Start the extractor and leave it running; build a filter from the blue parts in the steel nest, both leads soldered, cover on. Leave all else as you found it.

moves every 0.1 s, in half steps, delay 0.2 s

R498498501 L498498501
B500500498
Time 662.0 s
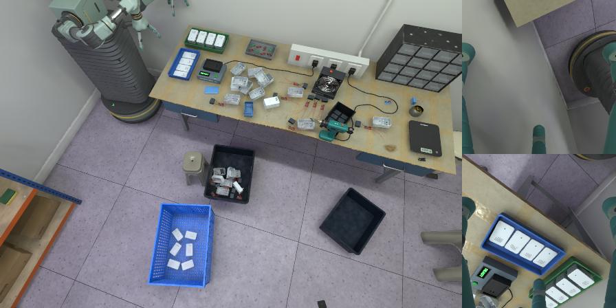C565 R371756570500600500518500598142t500418647i571541647m429541647e319712525 L403779680500600500482500402142t500582647i571459647m429459647e349741639

B500500491
B500500481
B500500471
B500500462
R496496501 B500500454
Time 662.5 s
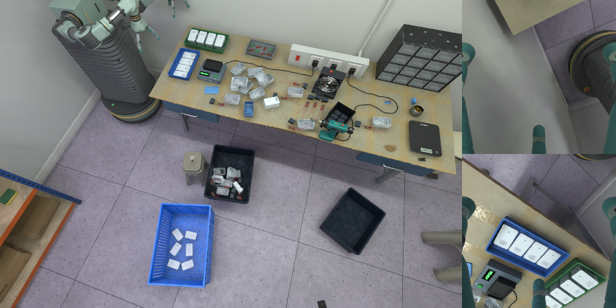C565 R368756565500600500523500597142t500418647i571541647m429541647e314713521 L405779673500600500477500403142t500582647i571459647m429459647e350741635

B500500446
B500500439
B500500432
B500500427
B500500422
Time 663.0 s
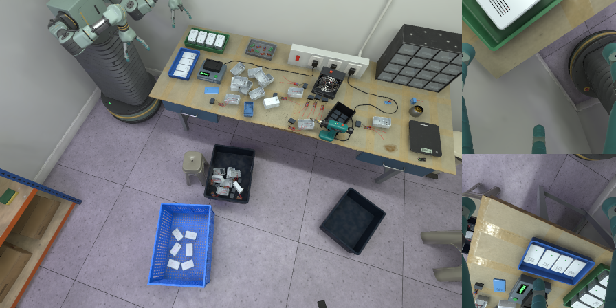C565 R351756543500600500542500591142t500418647i571541647m429541647e290712511 L410779641500600500458500409142t500582647i571459647m429459647e348741615

B500500418
B500500416
B500500415
R499498503 B500500415
B500500415
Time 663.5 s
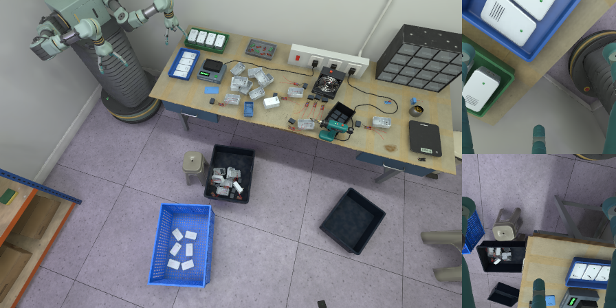C565 R320756517500600500566500575142t500418647i571541647m429541647e253712505 L405779594500600501434500425142t500582647i571459647m429459647e338741587

L500498504 B500500417
B500500421
B500500425
B500500431
B500500437
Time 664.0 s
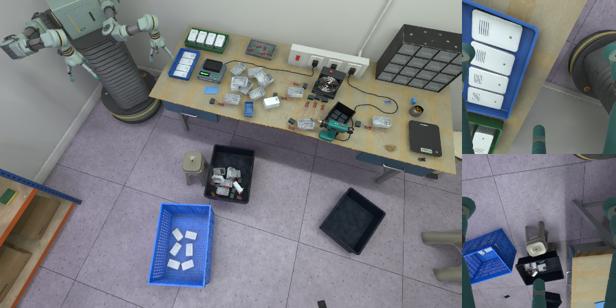C565 R283756502500600500585500552142t500418647i571541647m429541647e215713510 L387779551500600501415500448142t500582647i571459647m429459647e321741564

B500500444
B500500451
B500500459
B500500468
B500500478
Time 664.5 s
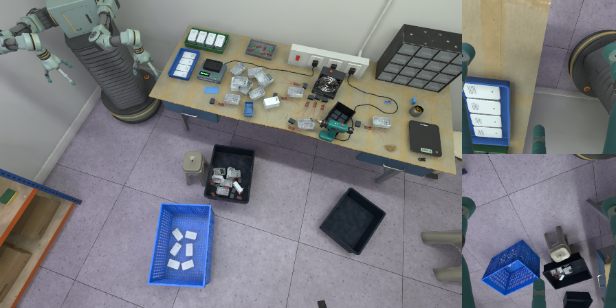C565 R259756498500600500593500536142t500418647i571541647m429541647e195713517 L370779528500600501407501464142t500582647i571459647m429459647e308741553

B500500488
hold
hold
hold
hold
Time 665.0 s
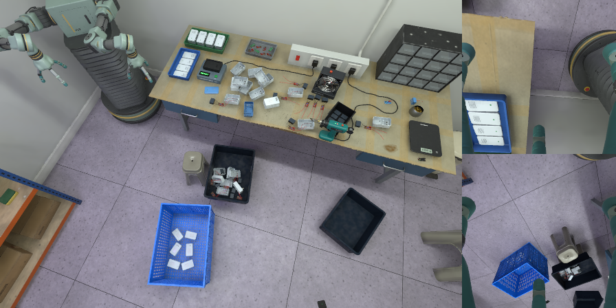C565 R251756498500600500595500531142t500418647i571541647m429541647e187713522 L363779521500600501405500470142t500582647i571459647m429459647e302741549

hold
R499494503 L499494503
R501484502e506490498 L501484502e504488500
R501468504e506472498 L501468502e504472500
R501448504e506454498 L501450504e506454500
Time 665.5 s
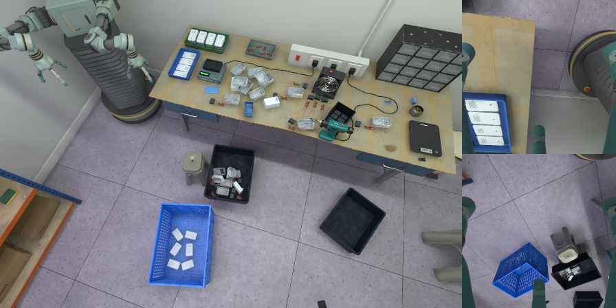C565 R251756498500600500595500531142t500418647i571541647m429541647e187712522 L364779521500600500405500470142t500582647i571459647m429459647e302741549

R501434504e506440500 L501434504e506440500
R500426504e507434502 L500428504e506434500
R501434502e506440500 L501434502e506438500
R501436502e506442500 L501438502e506440500
R501442502e506446498 L501442502e506444500
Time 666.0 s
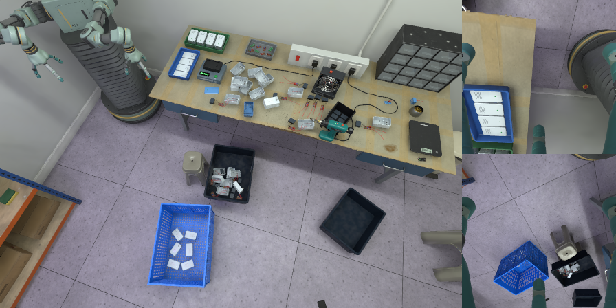C565 R251745498500600500595500531142t500418647i571541647m429541647e187703522 L364768521500600500405500470142t500582647i571459647m429459647e303732549

R501442504e506446498 L501442502e504444500
R500442504e506446498 L500442504e504446500
R500450504e503452497 L500450504e504452500
R499464503e502464495 L500464504e504464500
hold
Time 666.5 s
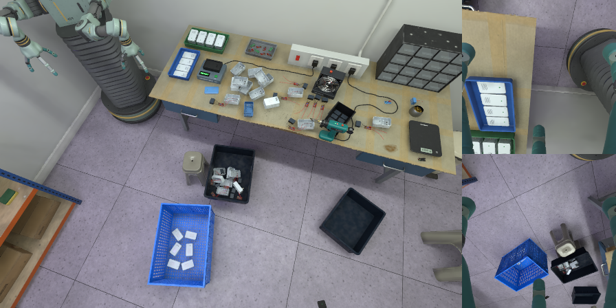C565 R251733498500600500595500531142t500418647i571541647m429541647e187690522 L364755521500600500405500469142t500582647i571459647m429459647e303718549

R501492502 L501492502
hold
hold
hold
hold
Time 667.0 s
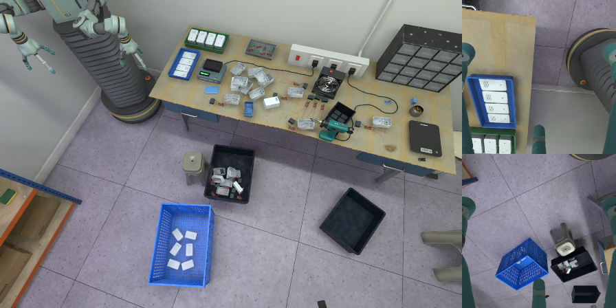C565 R251731498500600500595500531142t500418647i571541647m429541647e187687522 L364754521500600500405500470142t500582647i571459647m429459647e302716549

R498488507497504499500t500504500i497498500m503498500 L500492506500508500500t500496500i496502500m504502500
R497480508495510498500t500512500i490494500m510494500 L503488507500520500500t500488500i489506500m511506500
R492462514490522497500i490494500m510494500 L505478513497538499500t500488500i490506500m510506500
R489450517487532494500t500510499i491495499m509495499 L509470518497554499500t500490500i491506500m509506500
R486438520485538493500t500506499i491495499m509495499 L511460524495572498500t500494500i491506500m509506500
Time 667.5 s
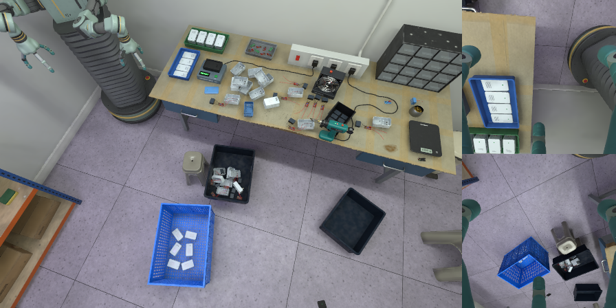C565 R251729498501600498596500526127t500428647i562536647m438536647e186686522 L364752522500600500402500478127t500572647i562464647m438464647e303715549

R485436523484538491500t500505500i490495500m510495500 L512454527497586497500t500495500i490506500m510505500
R488446519486532492500t500505500i489494500m511494500 L513450529497594497500t500495500i490505500m510505500
R490458514492524495500t500507500i495497500m505497500 L513450529497598497500t500494500i491505500m509505500
R495476510495514498500t500508500i496497500m504497500 L513450529497598497500t500493500i496502500m504502500
R500486504497508499500t500508500i496498500m504498500 L515448529496600495500t500492500i497502500m503502500e511466502
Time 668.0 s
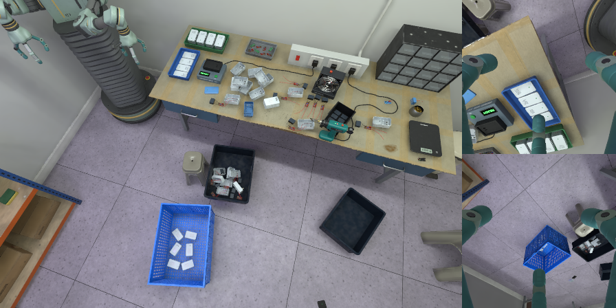C565 R249719501504599488600496505103t500437646i549529647m451529647e182682524 L366745526502600497404502527103t500563647i550471647m450471647e304714549

Rt500500501i498499500m502499500 L515448529497600493500t500497500i499500500m501501500e511464502
Rt500507501i485491499m515491499 L513448529497600493500t500493500i485508498m515509498e508458503
Rt500501500i499499500m501499500 L513448529497600493500t500500499i499501500m501501500e510460505
Rt500504499 L513448529497600493500t500497500e508458505
L513450529499598492500e513456506
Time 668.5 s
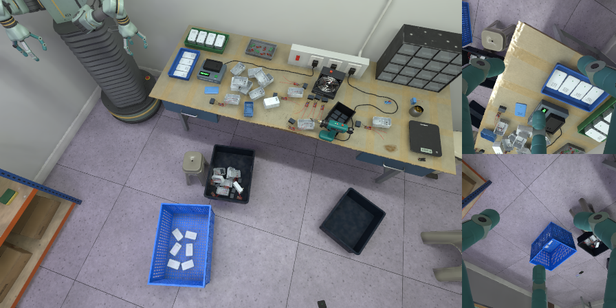C565 R248717501504599487600496500080t500447647i539523646m461523646e181681525 L369734531502600494448507585080t500553647i539477646m461478646e306706549

Rt500502500 L513450529498598490500t500498500i503498500e511458507
L513450529498598490500e514458508
L514448531498600488500e510456509
L514448531498600488500e512456510
L513450529500598487500e512458510
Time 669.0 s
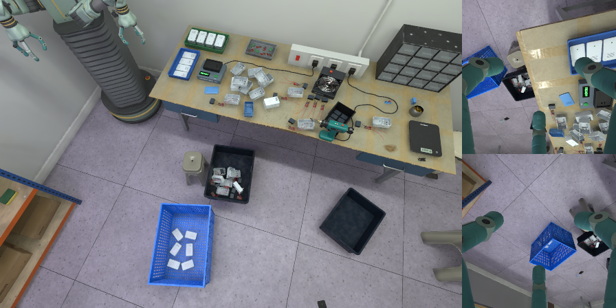C565 R248717501504599487600496500087t500448647i545526647m455526647e181681525 L372725536503599490514509599088t500552647i545474647m455474647e308697551

L512454527500590487500e512460510
L511458524500580489500e508468510
L507468519499564492500e507474508
L506476515500546494500e507480506
Le506486504
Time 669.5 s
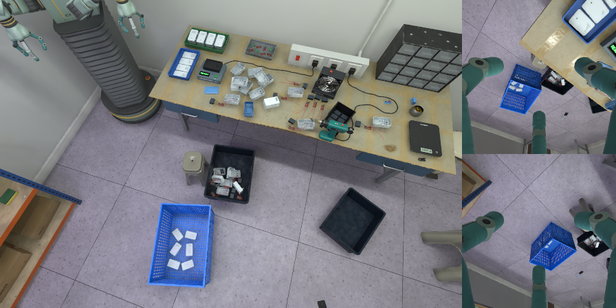C565 R248717501504599487600496500087t500448647i545526647m455526647e181681525 L374716541504599487567507574088t500552647i545474647m455474647e309689553

L502490506499512498500
hold
hold
hold
hold
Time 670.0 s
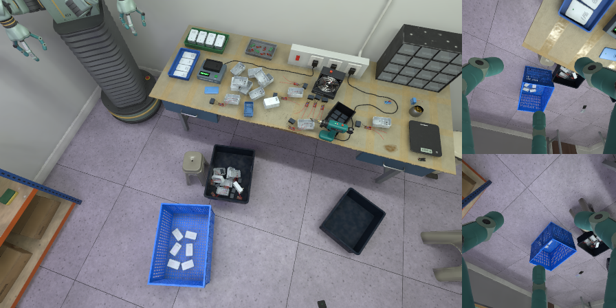C565 R248717501504599487600496500087t500448647i545526647m455526647e181681525 L374714542504599486576506565088t500552647i545474647m455474647e310687554

L500498504
R500496504
R500494506
hold
hold
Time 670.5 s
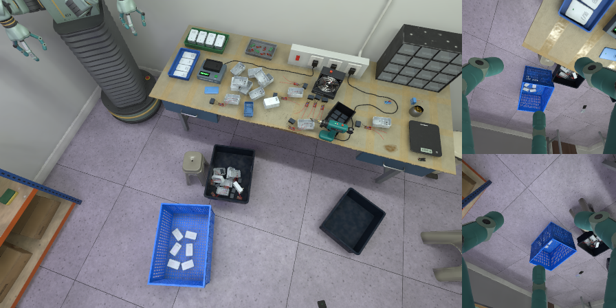C565 R248717501504599487600496500087t500448647i545526647m455526647e181681525 L374714542504599486576506565088t500552647i545474647m455474647e309687554

hold
hold
hold
B502499500
B505499500
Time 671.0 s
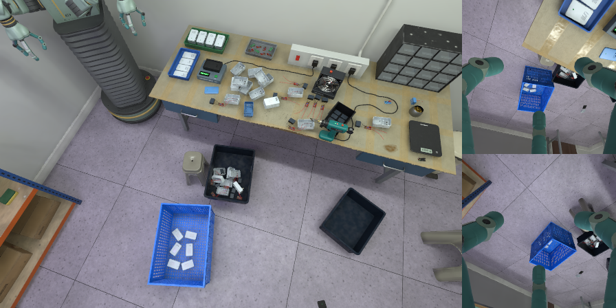C565 R248716502504599487600496500087t500448647i545526647m455526647e181681525 L374714542504599486576506565088t500552647i545474647m455474647e309687554

B508498500
B510498500
R500500500 B513497500
B515496500
B518495500
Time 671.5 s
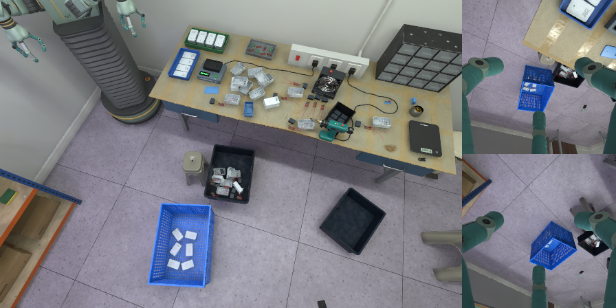C565 R249716497504599487600496500087t500448647i545526647m455526647e181681521 L375714538504599486576506565088t500552647i545474647m455474647e310687549

B520495500
B523494499
B525493499
B528493500
B530493500
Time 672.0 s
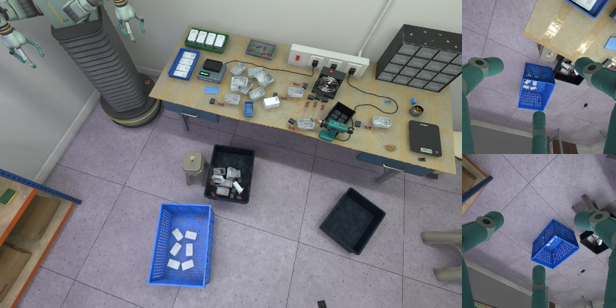C565 R249716486504599486600496500087t500448647i545526647m455526647e182681510 L375714526504599486576506565088t500552647i545474647m455474647e310687538

B532492500
B535491500
B537490500
B539490500
B541490500
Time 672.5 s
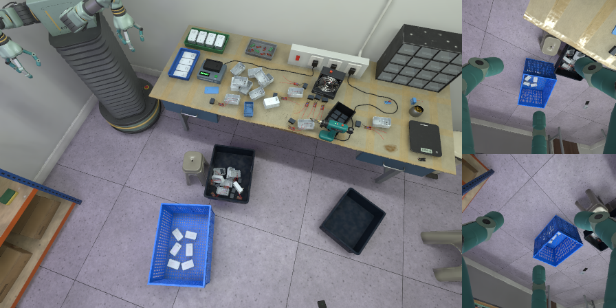C565 R250716471504599486600496500087t500448647i545526647m455526647e183681496 L376714511504599486576506565088t500552647i545474647m455474647e311687524

B543489499
B544489499
B546488500
B548488500
B550487500
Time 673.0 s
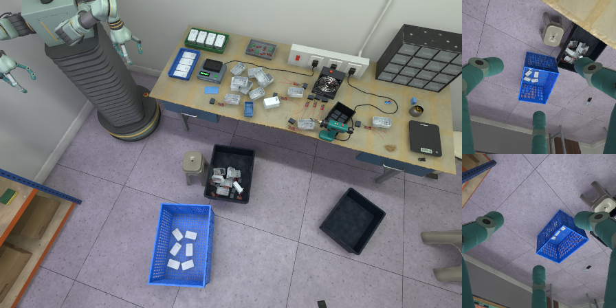C565 R251717445504599487600496500087t500448647i545526647m455526647e184681469 L377714485504599486576506565088t500552647i545474647m455474647e313687497

B551487499
B552487500
B553487500
B555486500
L501498504 B556486499
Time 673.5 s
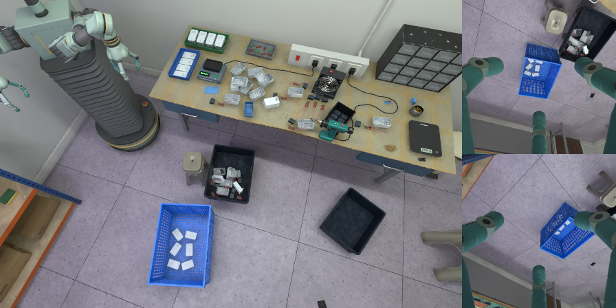C565 R253717418504599487600496500087t500448647i545526647m455526647e186681442 L379714458504599486576506565088t500552647i545474647m455474647e314687470

B556486499
B557485500
B558485500
B559485500
B559485499
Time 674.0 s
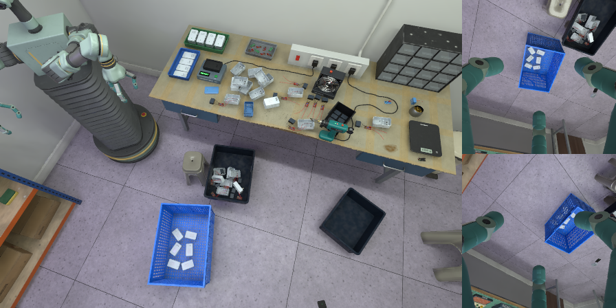C565 R254716391504599487600496499087t500448647i545526647m455526647e187681418 L381714430504599486576506565088t500552647i545474647m455474647e316687445

B559485500
B559485500
B560485500
B560485499
B559485499
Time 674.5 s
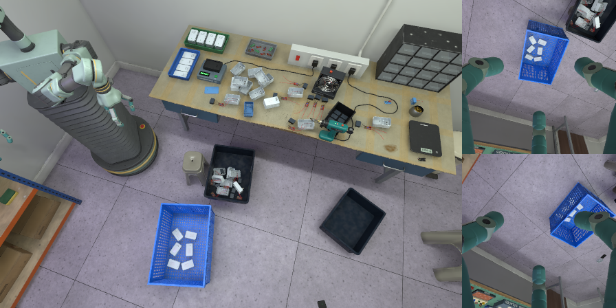C565 R256716356504599487600496499087t500448647i545526647m455526647e189681380 L382714395504599486576506565088t500552647i545474647m455474647e318687407

B559485499
B559485500
B558485500
B557485500
B556486499
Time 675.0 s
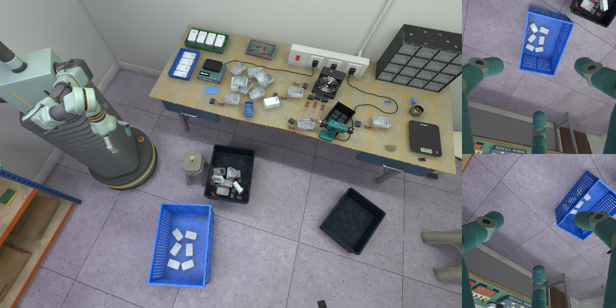C565 R258717324504599487600496499087t500448647i545526647m455526647e190681348 L384714363504599486576506565088t500552647i545474647m455474647e319687375

B556486499
B555486500
B554486500
B552487500
B551487499
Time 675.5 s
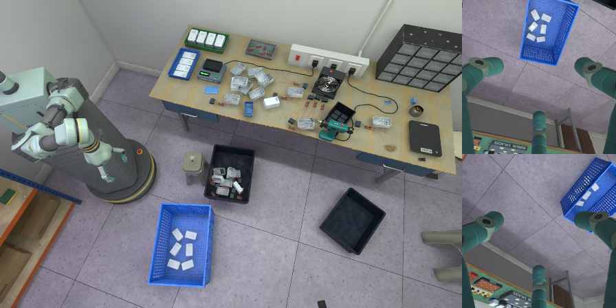C565 R259717294504599487600496499087t500448647i545526647m455526647e192681318 L386714333504599486576506564088t500552647i545474647m455474647e321687345

B550487500
B548488500
B547488500
B545489499
B543489500
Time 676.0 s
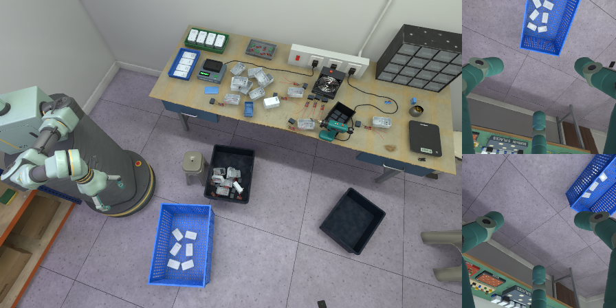C565 R260717268504599487600496499087t500448647i545526647m455526647e193681292 L387714306504599486576506564088t500552647i545474647m455474647e322687319

B541490500
B539490500
B537490499
B535491500
B533492500
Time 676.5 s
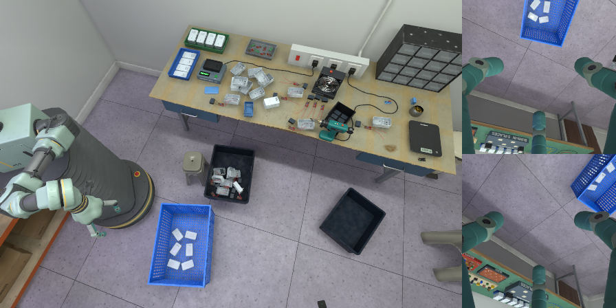C565 R261717246504599487600496499087t500448647i545526647m455526647e194681270 L388714285504599486576506564088t500552647i545474647m455474647e323687297

B531492500
B528493499
B526493500
B523494500
B521495500
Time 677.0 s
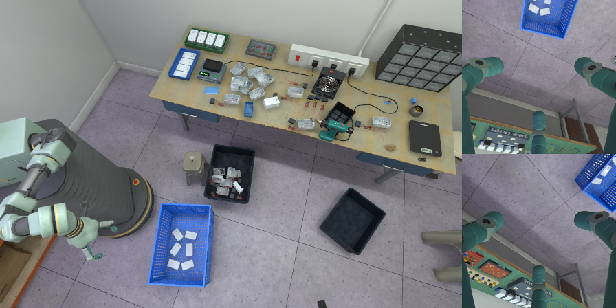C565 R262717230504599487600496499087t500448647i545526647m455526647e195681254 L389714268504599487576506564088t500552647i545474647m455474647e324687281

B518496500
B516496500
B513496500
B511497500
B508498500
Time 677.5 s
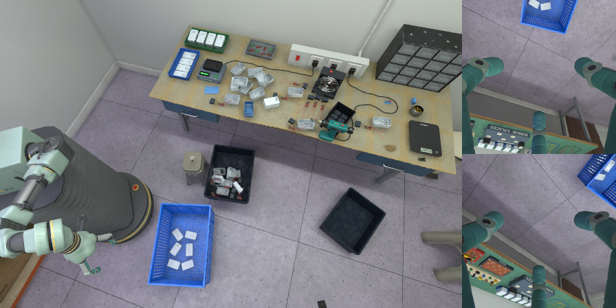C565 R262717220504599487600496499087t500448647i545526647m455526647e195681245 L389714259504599486576506564088t500552647i545474647m455474647e324687271

B505499500
hold
B502499500
B506498500
B511497501
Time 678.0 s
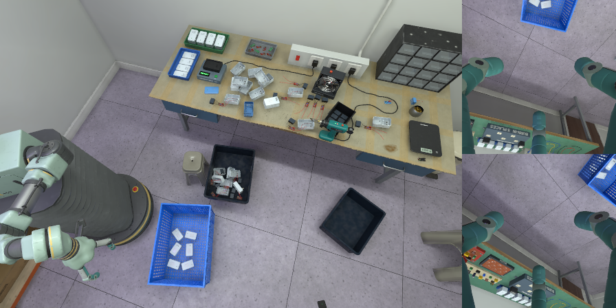C565 R263716218504599486600496499087t500448647i545526647m455526647e195681242 L389714256504599486576506564088t500552647i545474647m455474647e324687269

B517495501
B522493501
B527491502
B531490502
B536489502
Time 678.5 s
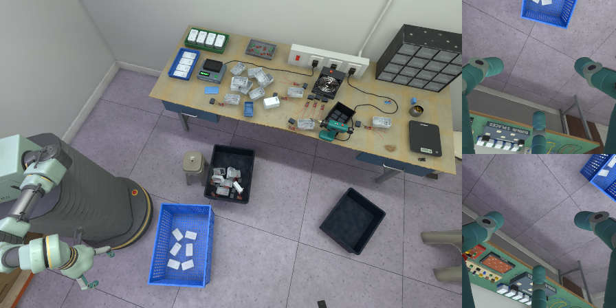C565 R263717208504599487600496499087t500448647i545526647m455526647e196681232 L390715247504599486576506564088t500552647i545474647m455474647e325687259

B540488502
B543486503
B546485504
B550485504
B552484503
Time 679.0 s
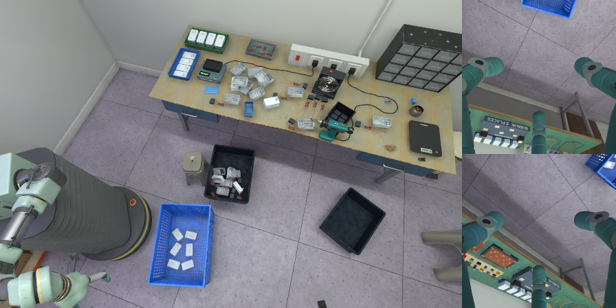C565 R264716189504599486600496500087t500448647i545526647m455526647e197681215 L390714229504599486576506565088t500552647i545474647m455474647e325687243

B554483503
B555483504
B556483504
B556482504
B556482504
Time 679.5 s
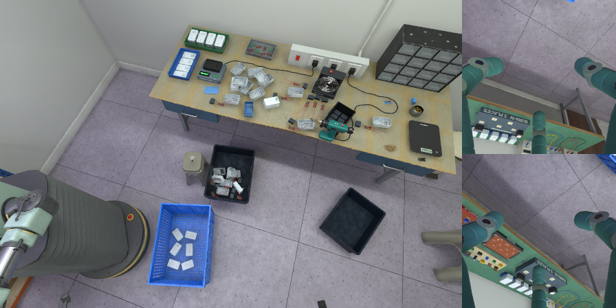C565 R266717159505599487600496501087t500448647i545526647m455526647e199681185 L392714201504599487575506566088t500552647i545474647m455474647e327687215

B555483504
B554483503
B552484503
B550484503
B547485503
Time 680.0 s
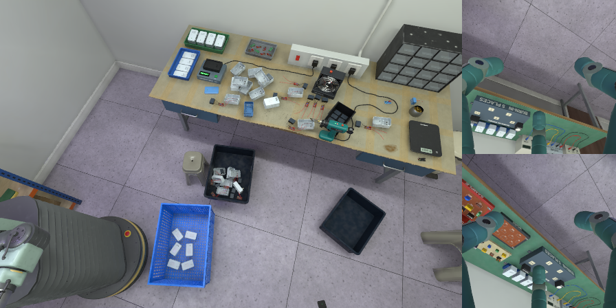C565 R269717126505599487600496503087t500448647i545526647m455526647e201681148 L394714170505599487574506567088t500552647i545474647m455474647e329687180

B544486503
B540488503
B536489503
B532490502
B527491502
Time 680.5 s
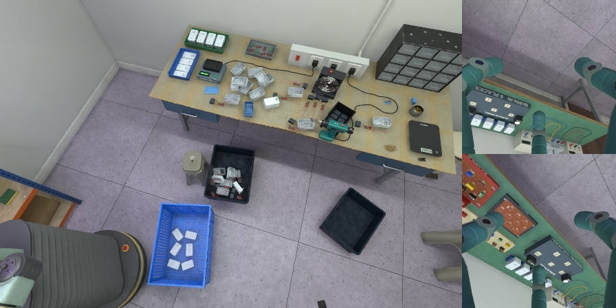C565 R271717103505599487600496504087t500448647i545526647m455526647e203681124 L396714148505599487573506568088t500552647i545474647m455474647e331687158

B522493501
B517495501
B512497501
B506498501
B503499501
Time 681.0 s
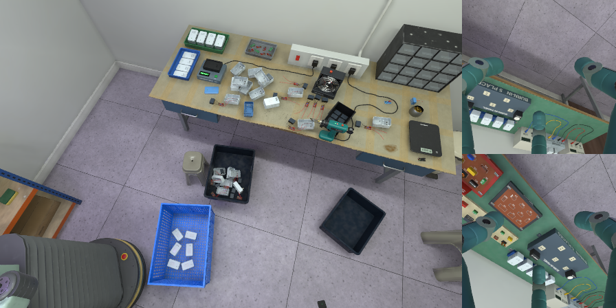C565 R272717092505599487600496504087t500448647i545526647m455526647e204681113 L397714137505599487573506568088t500552647i545474647m455474647e331687147

B504499505
B509499510
B515499516
B521499522
B527499528
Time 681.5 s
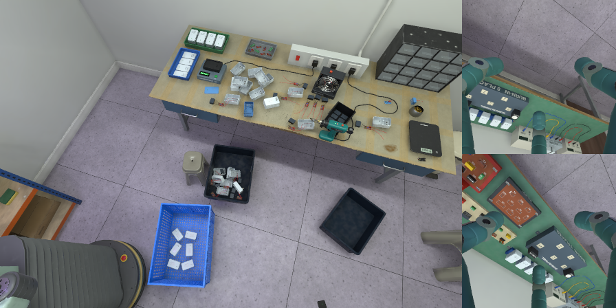C565 R275716090505599486600495506087t500448647i545526647m455526647e206681110 L398714138505599486571506570088t500552647i545474647m455474647e333687145

B531498532
B535498536
B539498541
B543498545
B546498549
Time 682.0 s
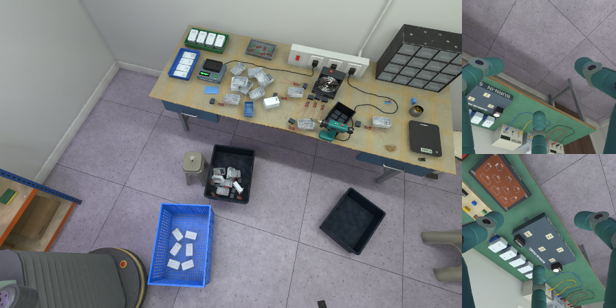C565 R295717076507599488598496517087t500448647i545526647m455526647e223681090 L413714138506599487563506577088t500552647i545474647m455474647e345687139

B549498552
B552498555
B554498556
B555498558
B555498559
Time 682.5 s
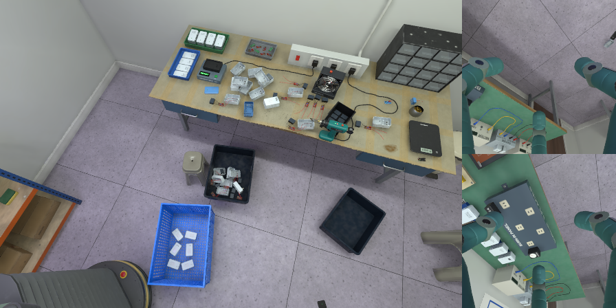C565 R335717058509599489593496537087t500448647i545526647m455526647e264681056 L437714143509599489546506589088t500552647i545474647m455474647e373687130

B556498559
B556498558
B555498558
B554498557
B552498555
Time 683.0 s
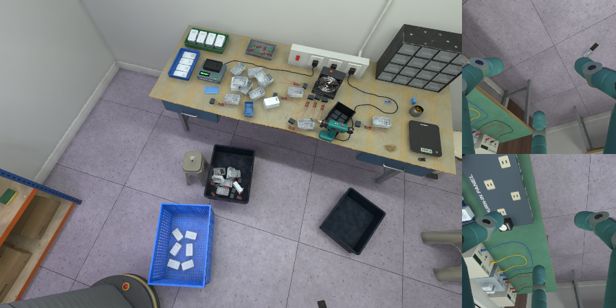C565 R374717050511599491584496554087t500448647i545526647m455526647e300681035 L459714152511599491528506596088t500552647i545474647m455474647e395687127

B550498553
B547498550
B544498546
B540498542
B536499538
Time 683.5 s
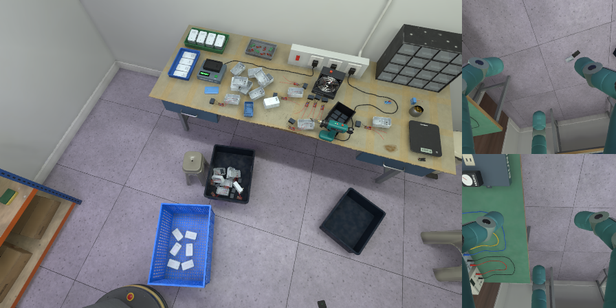C565 R415717049512599493572496569087t500448647i545526647m455526647e346681020 L478714165512599493509506599088t500552647i545474647m455474647e421687128

B532499534
B527498529
B522498523
B517499518
B512499512
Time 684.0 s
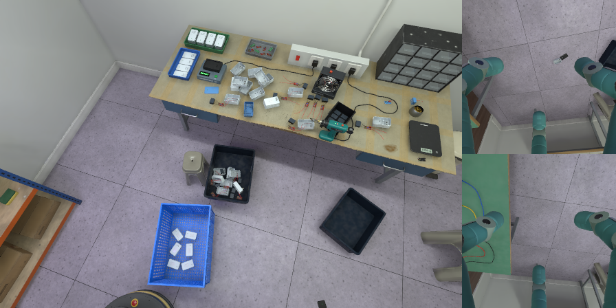C565 R442717053513599495563496578087t500448647i545526647m455526647e378681015 L490715176513599495497506600088t500552647i545474647m455474647e438687132

B506499507
B503500503
B505500503
B512500507
B519501511
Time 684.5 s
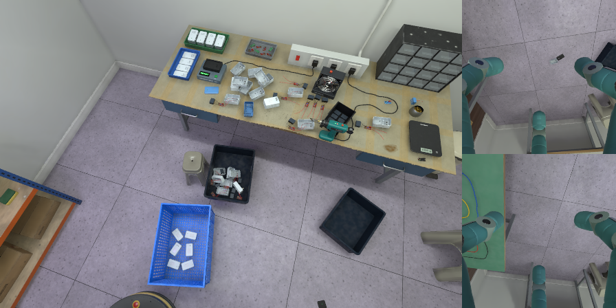C565 R448716054513599495560496580087t500448647i545526647m455526647e388681014 L492714179513599495494506600088t500552647i545474647m455474647e444687134

B525501515
B531501519
B536502522
B540502525
B544502527
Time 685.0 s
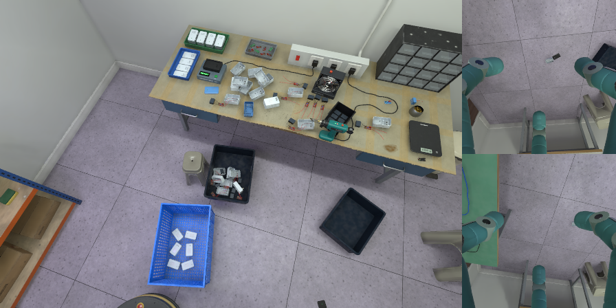C565 R464717056513599496556496583087t500448647i545526647m455526647e404681014 L502715183513599496488506599088t500552647i545474647m455474647e454687136

B548502530
B551503531
B553503532
B554503533
B555503534
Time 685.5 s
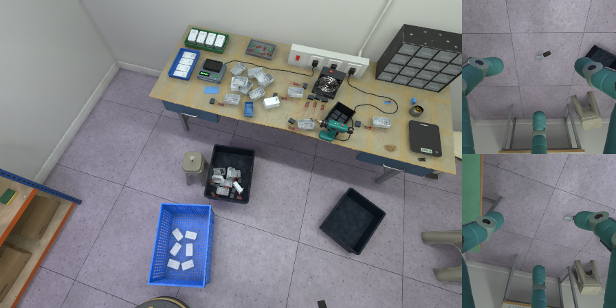C565 R498717063514599498546496589087t500448647i545526647m455526647e446681015 L521714194514599498477506597088t500552647i545474647m455474647e481687142

B554503534
B553503532
B551503531
B548503530
B545502528
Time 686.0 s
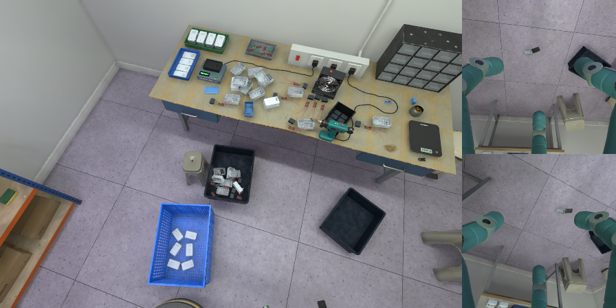C565 R530717074514599499536496593087t500448647i545526647m455526647e479681019 L538714206514599499467506594088t500552647i545474647m455474647e501687149

B541502525
B536502522
B531502519
B525501515
B519500512
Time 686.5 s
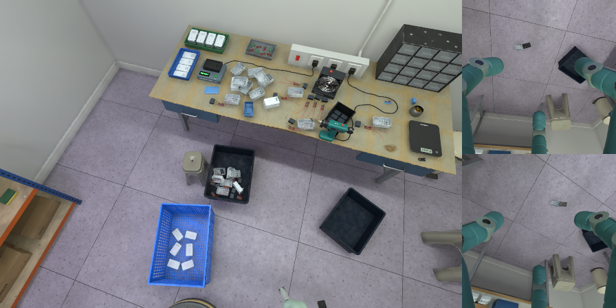C565 R557717087514599500527496596087t500448647i545526647m455526647e516681028 L553715219514599500458506590088t500552647i545474647m455474647e524687160

B513500508
hold
B503500504
B505499510
B510498520
